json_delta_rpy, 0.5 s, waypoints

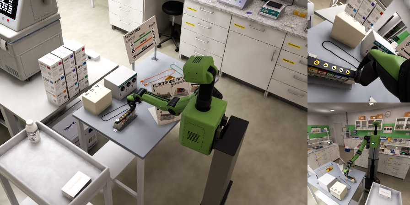R 644 -372 964, -2 -5 -100, 91 -42 0, 7, tips 15 32 123, 16 65 125, 6 43 65, -10 42 57. Base. Camera -228 1077 2586, 32 -66 -68, -89 -46 3

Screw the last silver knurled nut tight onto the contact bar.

{"arm": {"position": {"x": -3.0, "y": -2.8, "z": -0.4}, "rotation": {"roll": 23.5, "pitch": -10.7, "yaw": -31.9}, "grip": 0.00, "thumb": {"thumb_x": 2.1, "thumb_y": 13.4, "thumb_z": -4.1}, "index": {"index_x": 1.8, "index_y": -14.4, "index_z": -4.2}, "middle": {"middle_x": 0.0, "middle_y": 1.7, "middle_z": -2.3}, "ring": {"ring_x": 0.0, "ring_y": 0.9, "ring_z": -1.7}}}
